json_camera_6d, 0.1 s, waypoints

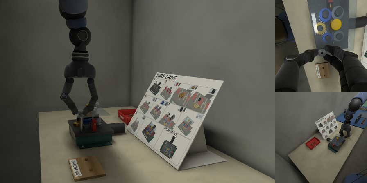R -211 65 840, -3 99 13, 98 0 21, 14, tips 0 -19 176, 15 18 177, -15 18 178. Camera 323, 3 -99 -14
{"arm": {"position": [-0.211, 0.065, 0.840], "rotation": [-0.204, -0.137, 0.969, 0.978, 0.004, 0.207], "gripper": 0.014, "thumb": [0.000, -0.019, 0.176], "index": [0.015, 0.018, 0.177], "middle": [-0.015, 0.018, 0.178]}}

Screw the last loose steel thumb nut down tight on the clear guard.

{"arm": {"position": [-0.211, 0.065, 0.841], "rotation": [0.217, -0.124, 0.968, 0.976, 0.061, -0.211], "gripper": 0.000, "thumb": [0.000, -0.007, 0.172], "index": [0.015, 0.011, 0.175], "middle": [-0.015, 0.010, 0.175]}}
